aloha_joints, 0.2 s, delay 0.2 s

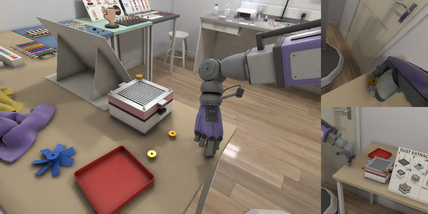R joints 2 65 40 33 -85 -125, 460 81 775, -1 0 -100, -42 91 0, 19, tips 13 29 122, 24 63 123, 6 63 123, -8 29 64, -17 31 56. Torso joints 695. Base. Camera 391 517 1216, 40 -71 -58, -85 -52 5
[0.029, 1.136, 0.040, 0.572, -1.485, -2.189, 0.21, 0.013, 0.029, 0.122, 0.024, 0.063, 0.123, 0.006, 0.063, 0.123, -0.008, 0.029, 0.064, -0.017, 0.031, 0.056, 0.695, 0.000, 0.000, 0.000]

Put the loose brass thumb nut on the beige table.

[0.029, 1.137, 0.040, 0.572, -1.485, -2.189, 0.25, 0.014, 0.026, 0.122, 0.024, 0.066, 0.123, 0.006, 0.066, 0.123, -0.009, 0.029, 0.064, -0.016, 0.031, 0.057, 0.695, 0.000, 0.000, 0.000]
